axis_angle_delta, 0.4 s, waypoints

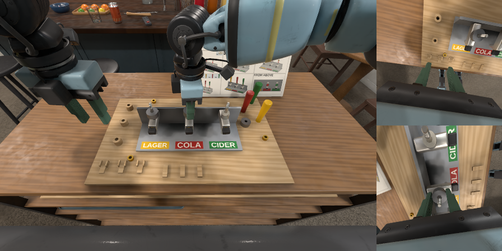R 496 -6 124, 0 0 -100, -100 -8 0, 32. L 407 207 193, 0 -1 -100, -7 -100 1, 40. Base. Head 0 51. Camera 184 -1 439, 63 0 -78, 0 -100 0

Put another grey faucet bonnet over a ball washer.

right position: 0.1 0.2 0.0; rotation: 0.00 -0.01 -1.00 52.9; gripper: 0.0
left position: 0.0 0.1 0.0; rotation: -0.03 0.96 -0.27 0.1
base: -0.1 0.0 0.0
